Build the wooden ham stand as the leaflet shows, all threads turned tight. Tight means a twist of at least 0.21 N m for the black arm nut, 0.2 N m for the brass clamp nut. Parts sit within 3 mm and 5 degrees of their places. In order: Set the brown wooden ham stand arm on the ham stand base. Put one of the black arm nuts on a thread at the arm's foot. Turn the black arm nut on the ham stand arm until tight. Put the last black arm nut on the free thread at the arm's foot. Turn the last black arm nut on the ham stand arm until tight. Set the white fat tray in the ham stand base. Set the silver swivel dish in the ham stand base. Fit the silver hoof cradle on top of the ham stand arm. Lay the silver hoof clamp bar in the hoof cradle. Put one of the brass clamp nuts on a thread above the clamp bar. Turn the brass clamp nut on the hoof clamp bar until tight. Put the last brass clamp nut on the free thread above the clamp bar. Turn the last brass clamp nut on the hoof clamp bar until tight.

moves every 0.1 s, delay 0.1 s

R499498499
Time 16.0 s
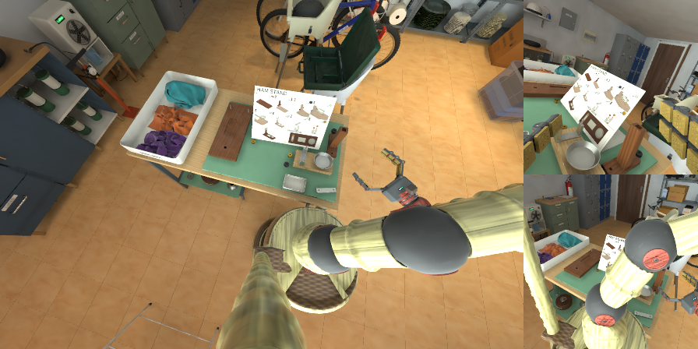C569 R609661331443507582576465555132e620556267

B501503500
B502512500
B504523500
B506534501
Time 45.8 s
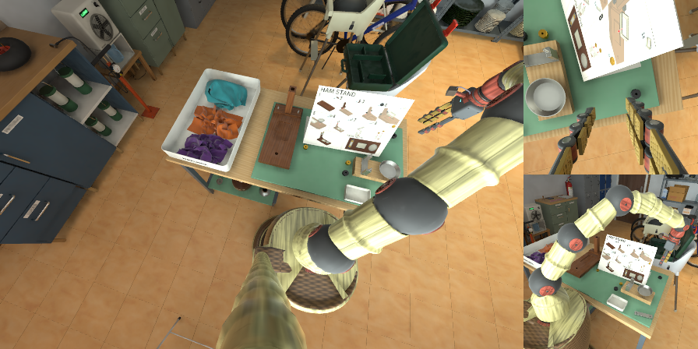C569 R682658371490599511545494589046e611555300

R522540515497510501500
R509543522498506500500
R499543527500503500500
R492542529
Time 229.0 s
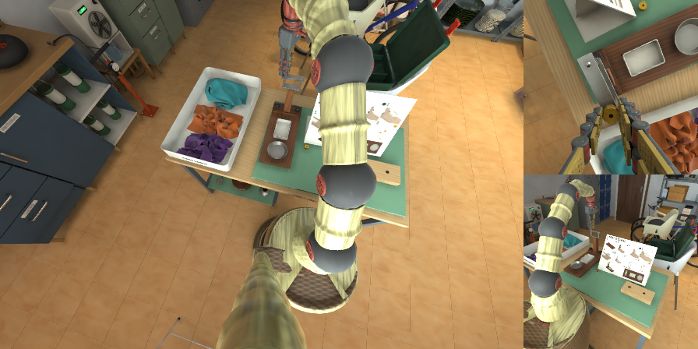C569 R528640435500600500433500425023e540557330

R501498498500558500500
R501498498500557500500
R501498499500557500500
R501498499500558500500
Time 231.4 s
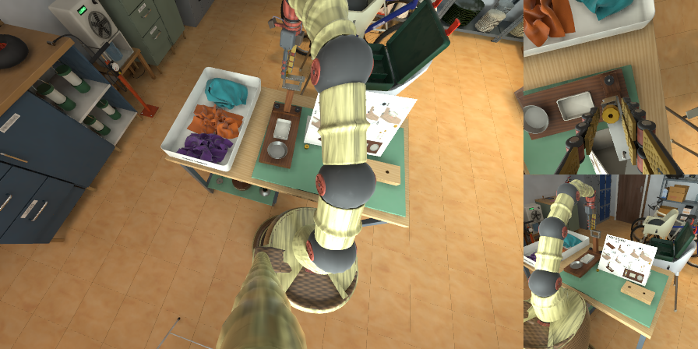C569 R528640435501600499536500593033e540557330

R501498499500442501500
R501498499500442501500
R502498499500442500500
R501498498500442500500
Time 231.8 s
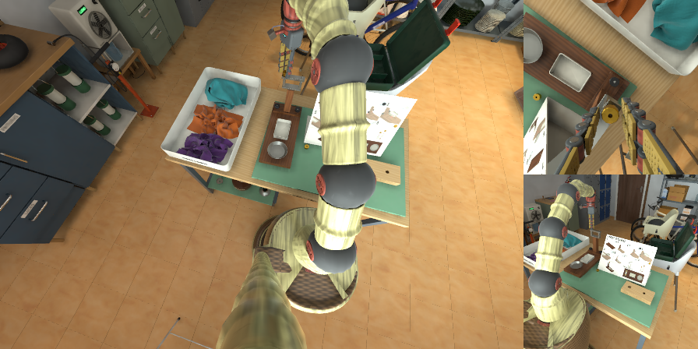C569 R528640435500600500451501587033e540557331

R501498498500443500500
R501498498500443500500
R501498498500442500500
R501498499500442500500
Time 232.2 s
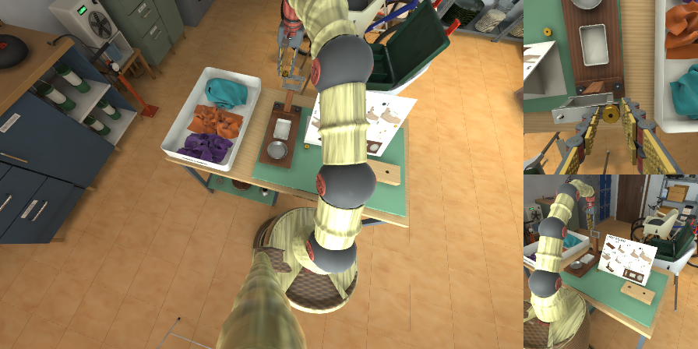C569 R528640435501600499402501519033e540557331

R501498499500443501500
R501498499500443501500
R501498498500442500500
R501498498500442500500
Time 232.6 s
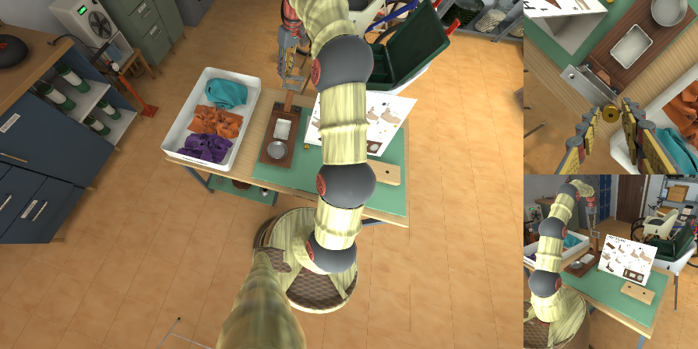C569 R528640435500600499422500438033e540557331

R501499498500442500500
R501499499500443500500
R501498499500443500500
R501498498500442501500
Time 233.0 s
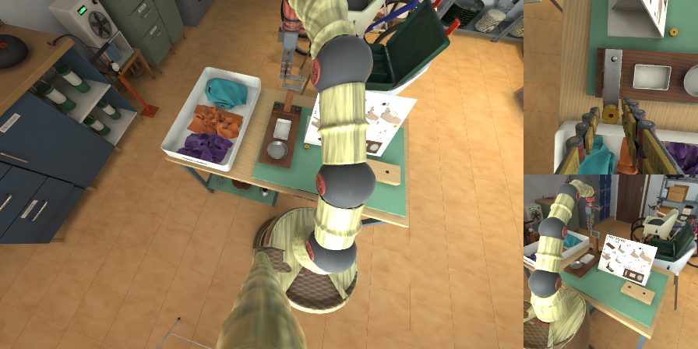C569 R528640435501600499497499400033e540558331

R501498498500442501500
R501498498501442500500
R501498498501443500500
R501498498500448500500
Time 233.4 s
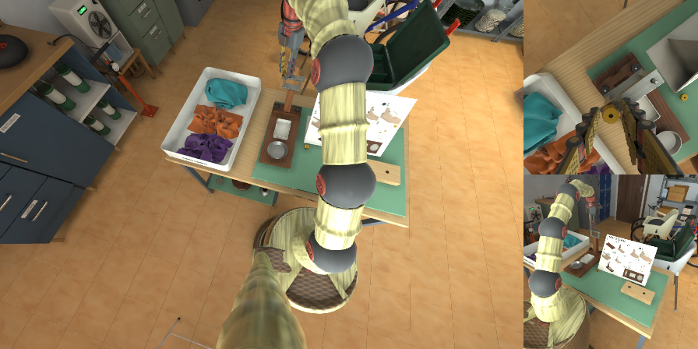C569 R528640435501600500575499434033e540557330

R501498499500456500500
R501499499500470500488
R501498498500487501500
hold
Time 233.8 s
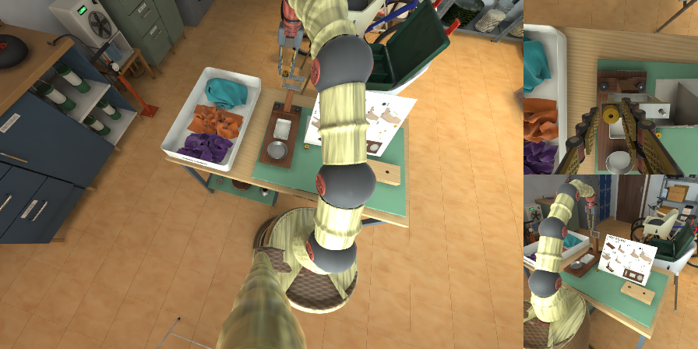C569 R528640435501600500599499484034e540557331

R501498498500500500500
hold
R501498499
hold
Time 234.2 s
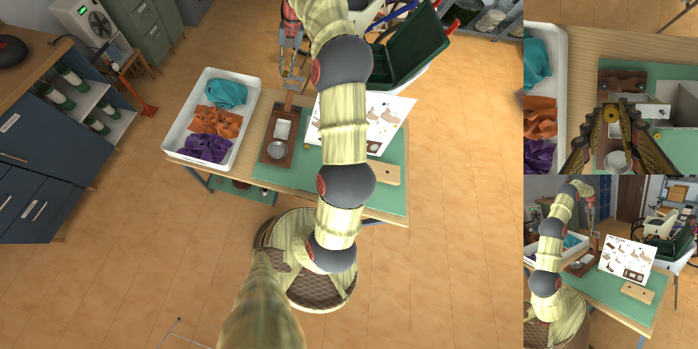C569 R528640435501600499599499484024e540557331

hold
R501498498500500500496
hold
hold
R501498499500515500500
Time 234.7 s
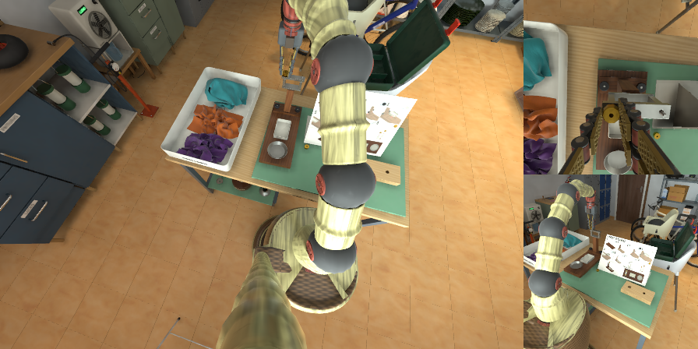C569 R528640435501600499599499484024e540557331

R501498499500531500500
R502498498501544500500
R502498498501553500500
R501498498500557500500
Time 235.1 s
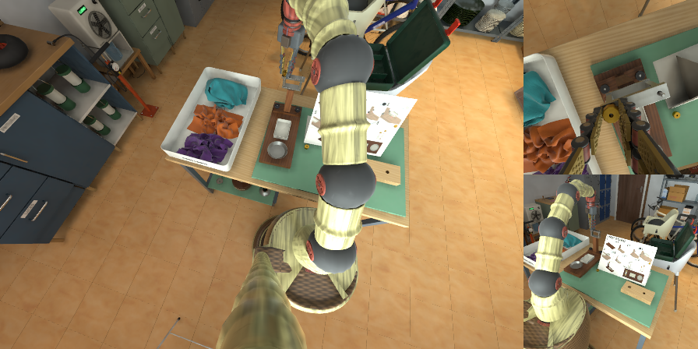C569 R528640435500600500579500438024e540557330

R501498498499558500500
R501498498499558500500
R501498498500558499500
R501498498500558499500
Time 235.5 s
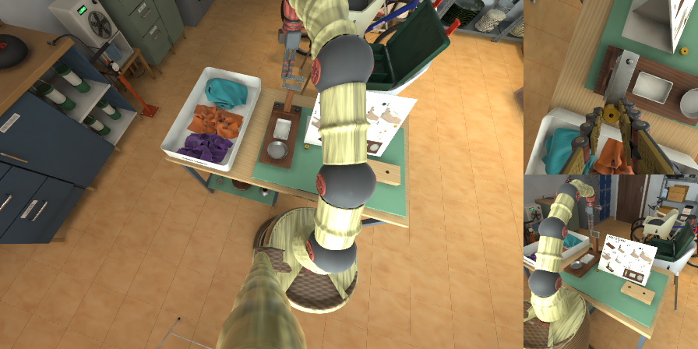C569 R528640435500600499503499400024e540557330

R501498498500557500500
R501498498500557500500
R501498498500558500500
R501498498500558500500
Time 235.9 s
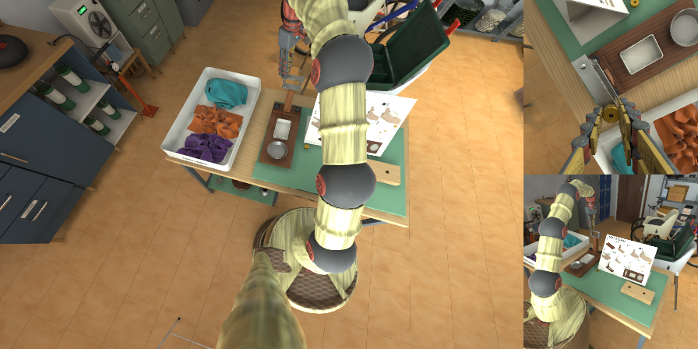C569 R528640435501600500426500433024e540557330

R501498498500558500500
R501498498500558500500
R501498499500558500500
R501498499500557500500
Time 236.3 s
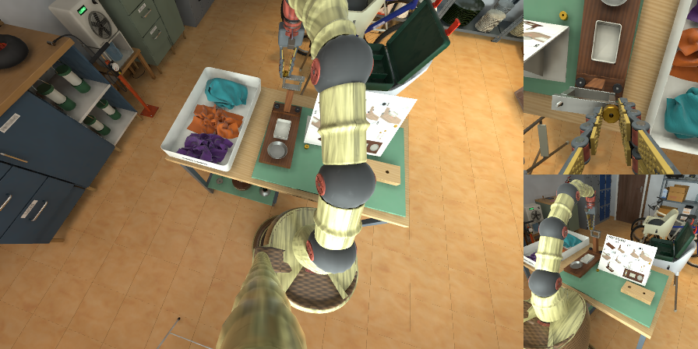C569 R528640435501600499401501514024e540557331

R501498498501557500500
R501498498501558500500
R501498498500558500500
R501498498500558500500
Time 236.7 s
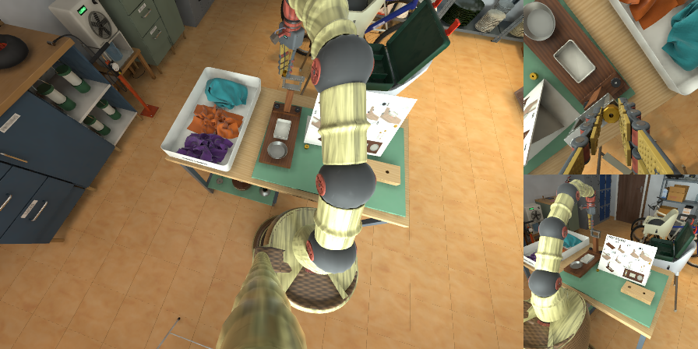C569 R528640435501600500447501585024e540557330

R501498499500558500500
R501498498500558500500
R501498498500557500500
R501498498500557500500
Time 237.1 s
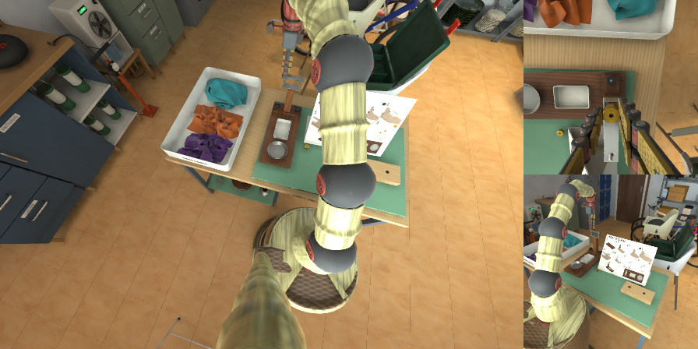C569 R528640435500600499531500595024e540557331

R501498498500556500500
R501498498500549499500
R501498498500538499510
R501498499500521500509
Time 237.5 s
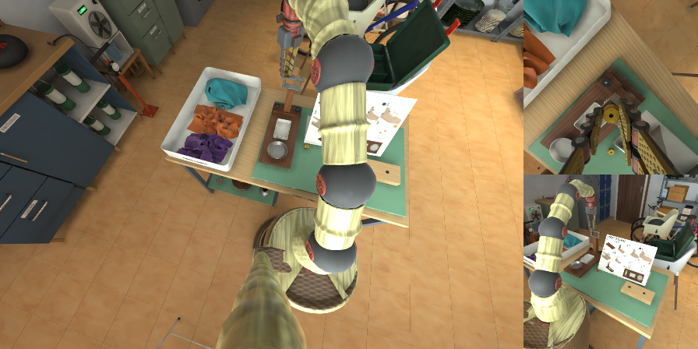C569 R528640435501600500588500547024e540557330

R501498499500505500500
R501498498500486500500
R501498498500470500500
R501498498500456500500
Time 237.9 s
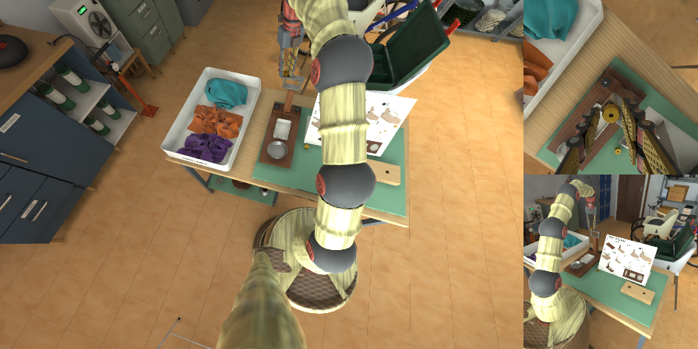C569 R528640435501600499587500550034e540557331

R501499499500446500500
R501499499500442501500
R501498498500442501500
R501498498500442500500
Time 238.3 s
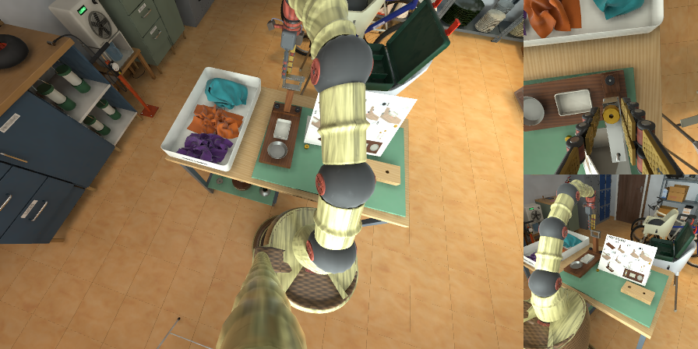C569 R528640435500600499524500597033e540557331

R501498498500442500500
R501498499500441500500
R501498499500441500500
R501498498500442501500
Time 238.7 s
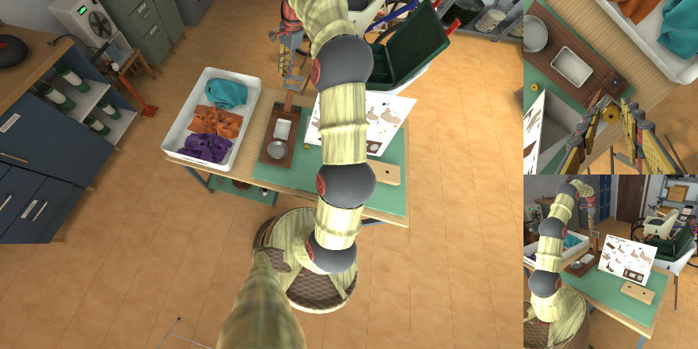C569 R528640435501600500440501580033e540557331

R501498498500442501500
R502498498500442500500
R501498498500442500500
R501498499500442500500
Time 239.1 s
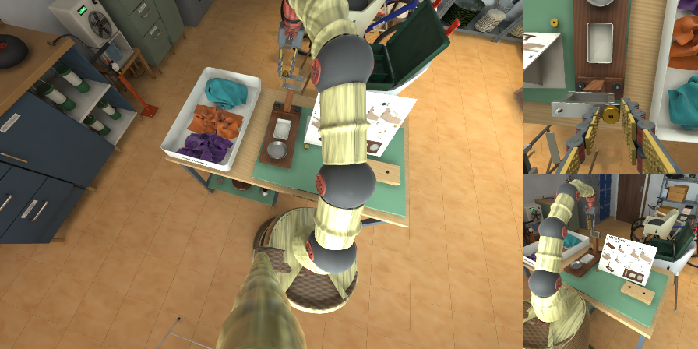C569 R528640435501600499400501506033e540557331

R501498499500442500500
R501499498500442500500
R501499498500441500500
R501498499500441500500
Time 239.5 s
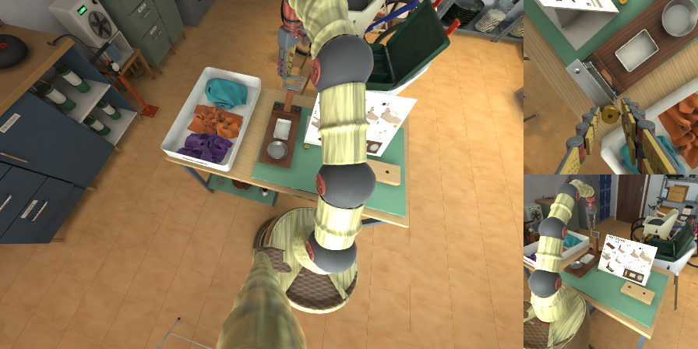C569 R528640435501600499432500427033e540557331

R501498499500442501500
R501498498500442501500
R501498498500443500500
R501498498501451500500
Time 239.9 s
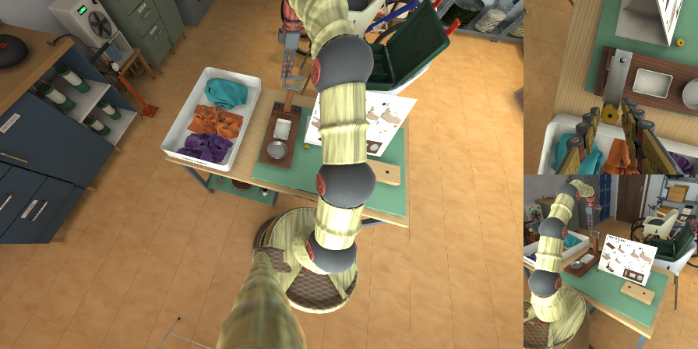C569 R528640435500600499513499401033e540557331

R501498499500462500488
R501498498500479500500
R501498499500493500500
hold
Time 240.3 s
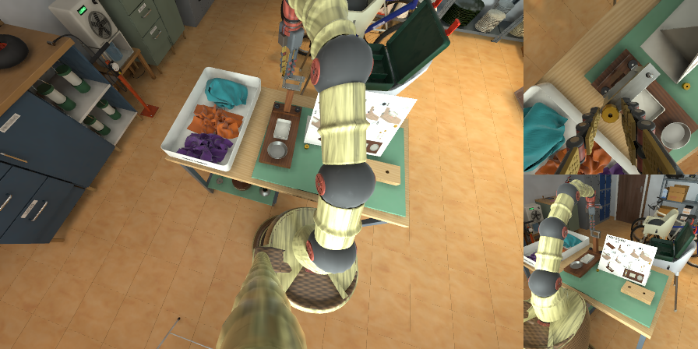C569 R528640435501600499556499417033e540557331

R501498498
hold
hold
hold
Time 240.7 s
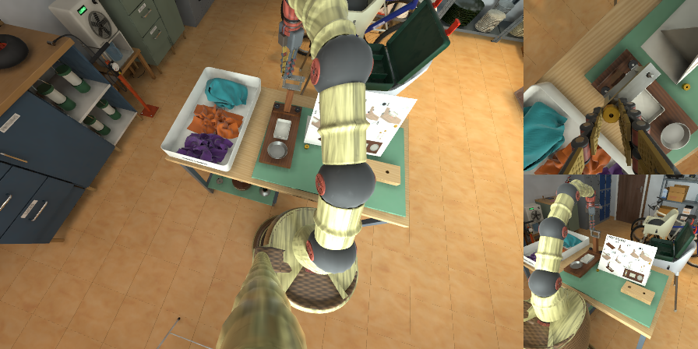C569 R528640435501600499556499417024e540557331

R501498498500500500496
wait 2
R501498498500514500500
R501498498500530500500
R501498498500542500500
R501499498500550500500
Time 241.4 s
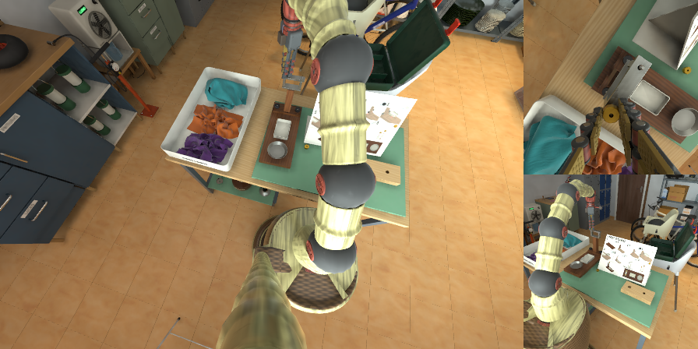C569 R528640435501600499530499404024e540557330

R501499498500553500500
R501499498500554500500
R501499498500555500500
R501499498500555500500
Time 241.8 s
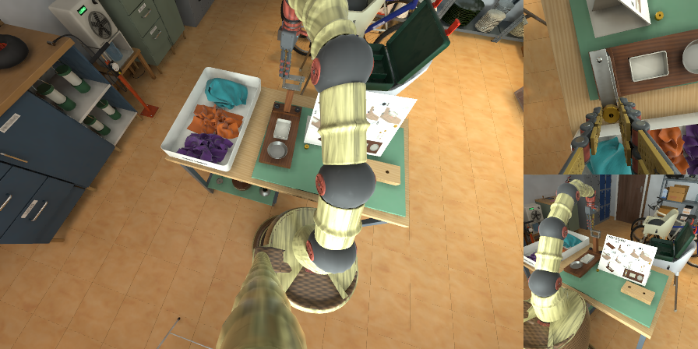C569 R528640435501600500452500412024e540557331

R501499498500554500500
R501499499500554500500
R501498499500554500500
R501498498500555500500
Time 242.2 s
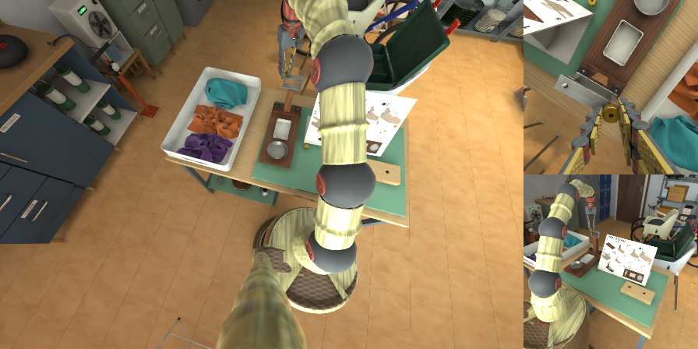C569 R528640435501600499403501475023e540557331

R501498498500555500500
R501498498500554500490
R501498498500554500500
R501498498500555500500
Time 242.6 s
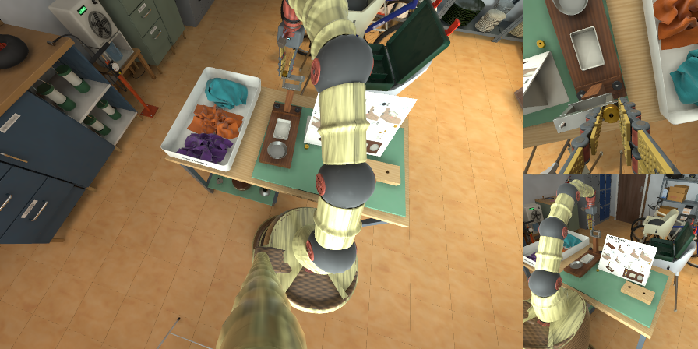C569 R528640435501600499416501554023e540557331

R501498499500555500500
R501498499500553500500
R501498498500545500500
R501498498500537499500
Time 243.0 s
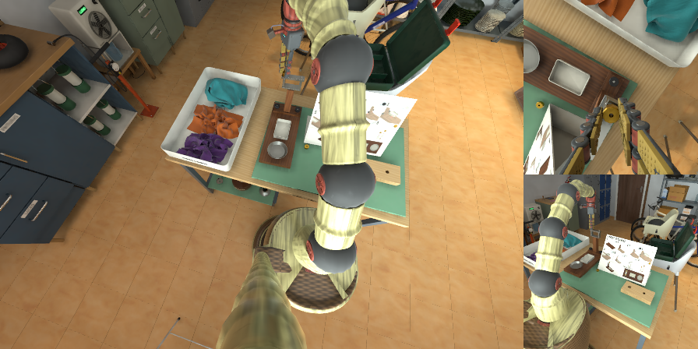C569 R528640435500600499480501598023e540557331

R501498498500532499500
R501498498500528500500
R501498498500527500500
R501498497499527500500
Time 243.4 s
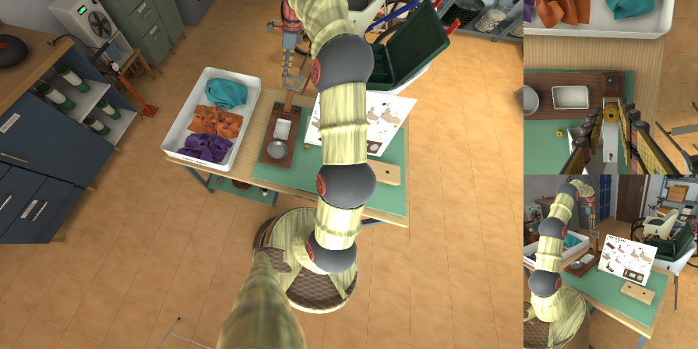C569 R528640435501600500526500597023e540557330

R501499497499527500500
R501499497500525500500
R501499497500516500500
hold
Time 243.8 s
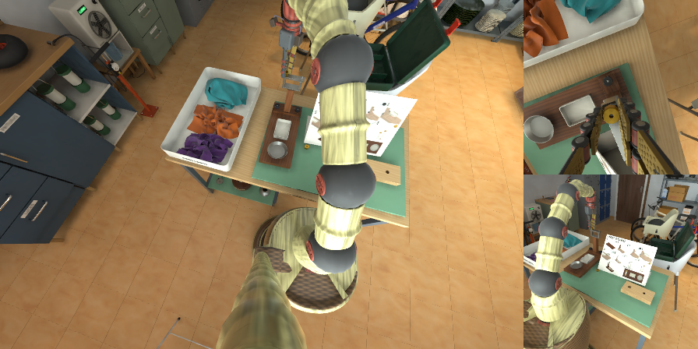C569 R528640435501600500559499581023e540557330

hold
R502499497500510500500
R502499497500518500500
R502499497499513500500
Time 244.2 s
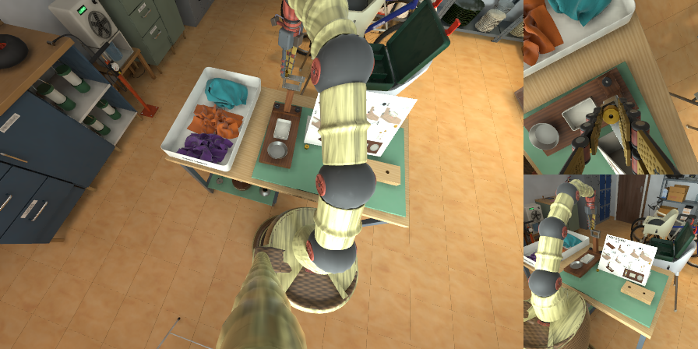C569 R528640435501600501568499573023e540557330

hold
hold
R501498498500500500500
hold
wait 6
